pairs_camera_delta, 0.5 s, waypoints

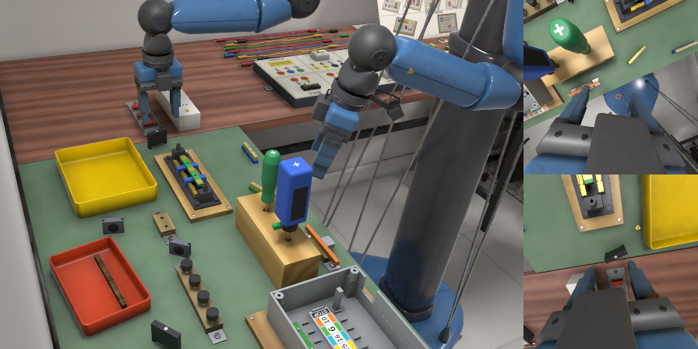R -232 -138 1234, -7 82 56, -89 20 -41, 61. L 104 -30 982, -31 76 58, 15 -56 82, 74. Base. Camera 684, 8 -82 -57

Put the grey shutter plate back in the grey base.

R: position x=-55 y=-49 z=+85 rotation rx=+0.2 ry=-0.1 rz=+0.2 | L: position x=+0 y=+0 z=+0 | base forward=+0 left=+0 turn_left=+0.0
